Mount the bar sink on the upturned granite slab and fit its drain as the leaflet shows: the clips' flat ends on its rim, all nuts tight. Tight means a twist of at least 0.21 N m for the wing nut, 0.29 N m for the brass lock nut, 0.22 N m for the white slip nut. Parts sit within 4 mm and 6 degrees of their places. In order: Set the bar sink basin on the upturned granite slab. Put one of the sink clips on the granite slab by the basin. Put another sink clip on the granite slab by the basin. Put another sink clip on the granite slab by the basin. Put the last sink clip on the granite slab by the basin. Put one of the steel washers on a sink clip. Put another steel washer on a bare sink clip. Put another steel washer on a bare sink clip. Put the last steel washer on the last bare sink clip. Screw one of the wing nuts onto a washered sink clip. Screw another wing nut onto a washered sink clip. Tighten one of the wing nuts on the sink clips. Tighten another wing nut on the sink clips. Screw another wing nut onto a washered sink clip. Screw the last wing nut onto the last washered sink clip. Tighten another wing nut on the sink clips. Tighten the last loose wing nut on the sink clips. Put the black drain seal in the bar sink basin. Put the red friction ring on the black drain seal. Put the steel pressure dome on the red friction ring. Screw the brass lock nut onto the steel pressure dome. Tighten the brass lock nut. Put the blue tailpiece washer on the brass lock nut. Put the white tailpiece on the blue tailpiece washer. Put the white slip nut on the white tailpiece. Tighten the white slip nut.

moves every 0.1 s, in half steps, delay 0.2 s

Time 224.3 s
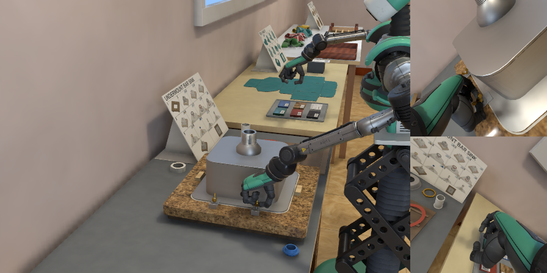C521 R598631756500600500409500540013t517527607i517567608m506543574r490540566l479539559e704569742 L539669549501600499588499453002t518466606i518442608m507457568r490459561l479459555e619574500

L500508500
L500506500t499499500
Lt500499500i500501500
Lt500501500i500499500
L501500498
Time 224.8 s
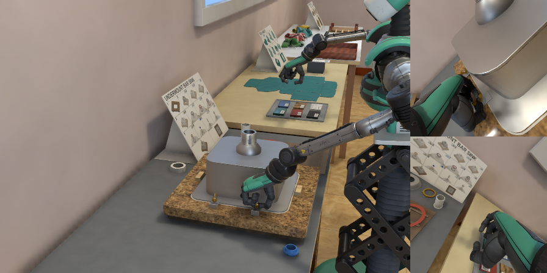C521 R598631756500600500409500540013t517527607i517567608m506543574r490540566l479539559e704569742 L539670549501600499588499453002t518467607i518442608m507457568r490459561l479459555e618574500

Lt500502500i500498500
Lt500503500i499497500
Lt500505500i499494499m500500501r500500501l500500501
Lt500502500m500500503r500500502l500500502
Lm500500504r500501503
Lm500500504r500501503l500500502
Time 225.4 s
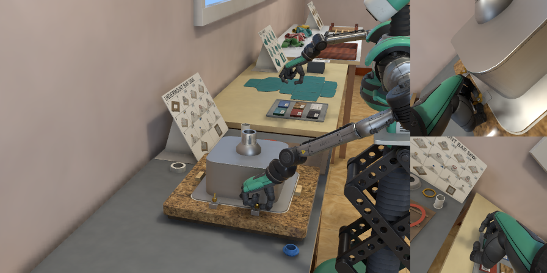C521 R598631756500600500409500540013t517527607i517567608m506543574r490540566l479539559e704569742 L539670549501600499588499453010t518471606i518436608m507457569r490459561l478459556e618574500

L500498500r500500502
L500496500m500500502r500500502
L500492500i500501500l500501501
L500488500r500500501
L500482500l501501501
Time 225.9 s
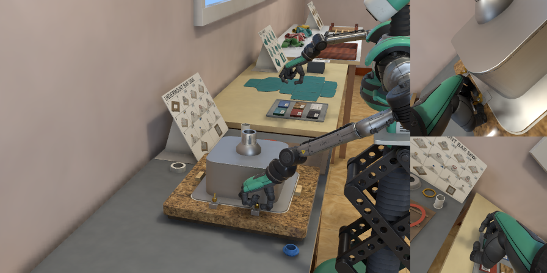C521 R598631756500600500409500540013t517527607i517567608m506543574r490540566l479539559e704569742 L539670549501600499588499453010t518471607i517434607m507457574r490460565l478460558e619574500

L500474500
L499466497e519500495
L496460488
L491460475
L486468455
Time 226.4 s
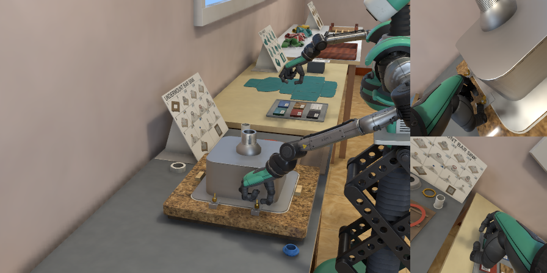C521 R598631756500600500409500540013t517527607i517567608m506543574r490540566l479539559e704569742 L539664549501600499588499453010t518471607i518435607m507457574r490460566l479461559e623574499

L482476443
L482486443
L486492455
L491496475
hold
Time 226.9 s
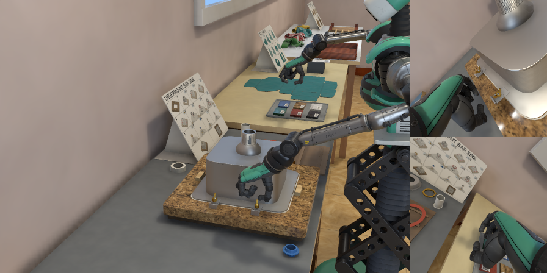C521 R598631756500600500409500540013t517527607i517567608m506543574r490540566l479539559e704569742 L535658538501600500588499453010t518471607i518435607m507457574r490460566l479461559e626572499

hold
hold
Lt503499501i500497502m500500501
Lt524486502i498478509m499499514r500500505l500500501
Lt542469495i502450507m497470546r498491535l499500516
Lt543452482i508434490m497418543r494448554l492479540
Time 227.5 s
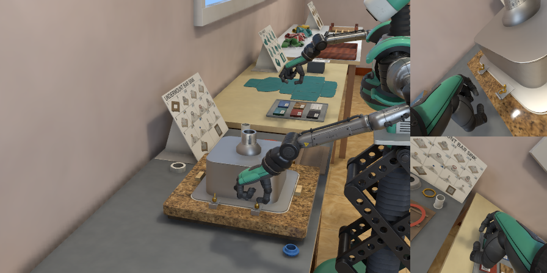C521 R598631756500600500409500540013t517527607i517567608m506543574r490540566l479539559e704569742 L534657536501600500588499453010t520470607i517433609m506457575r490460566l479461559e626572499

Lt521446470i507451484m499399513r492404529l483436536
Lt496453469i507474484m501426485r493413499l481423510
Lt487472481i504490491r500452482l485443486
Lt492489493i502499500m500495495r501488491
Lt498505505i494522518m499522513r502505504l498495496
